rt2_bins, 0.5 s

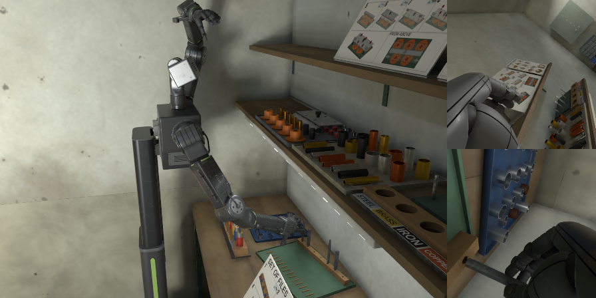R 583 -137 893, 86 9 -51, -11 99 -1, 4, tips 13 28 104, 21 45 106, 6 45 105, -8 34 51, -18 33 46. L 181 -83 1789, 30 -53 -80, -18 79 -59, 81, tips 13 10 103, 18 -89 104, 3 -90 105, -11 -90 102, -24 -88 86. Base. Camera -72 -1580 1816, 19 93 -32, 98 -20 -2

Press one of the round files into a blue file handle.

0 124 132 148 125 129 133 255 128 128 128 128 128 128 128 128 128 128 128 126 128 128 126 128 128 128 128 128 128 0 128 128 128 128 128 128 128 128 128 128 128 128 128 128 128 128 128 128
